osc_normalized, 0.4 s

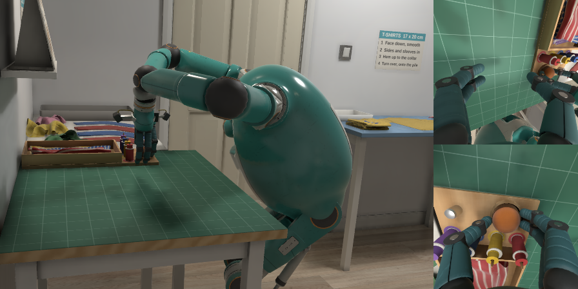R 442 29 37, 0 0 -100, -49 87 0, 47, tips 0 -32 146, 12 31 147, -12 31 147. L 427 237 91, 13 -38 -92, 30 -86 40, 73, tips 0 46 146, 12 -44 147, -12 -44 147. Base. Camera 207 1540 412, 0 -98 -22, -100 -1 6

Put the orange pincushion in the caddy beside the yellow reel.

[-0.001, 0.001, 0.023, 0.000, 0.000, 0.000, -0.41, 0.000, -0.141, 0.001, 0.000, 0.139, 0.001, 0.000, 0.139, 0.001, 0.000, 0.000, 0.012, 0.000, 0.000, 0.000, -1.00, 0.000, 0.105, 0.002, 0.000, -0.124, -0.001, 0.000, -0.115, -0.001, 0.000, 0.000, 0.000]
